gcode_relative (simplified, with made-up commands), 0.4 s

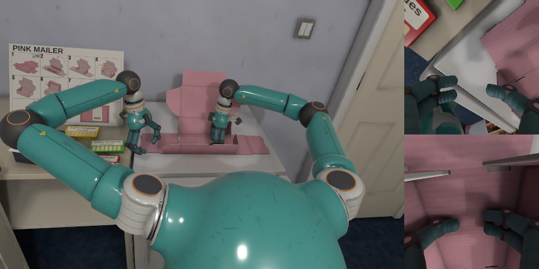R 543 -28 3, -4 12 -99, -100 4 5, 33, tips 0 -26 129, 12 24 130, -12 25 131. L 439 224 60, -10 -25 -96, 74 -67 10, 40, tips 0 29 129, 12 -27 130, -12 -28 130. Base. Camera -311 214 627, 81 -18 -55, -15 -98 11

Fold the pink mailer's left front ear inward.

T1 G91 G1 X0.0 Y0.0 Z0.0 A0.0 B0.0 C0.0 S39.5
T1 M100 (index) 0.0 1.0 0.4
T2 G91 G1 X-16.3 Y-13.9 Z-30.4 A1.0 B0.5 C-23.2 S40.0
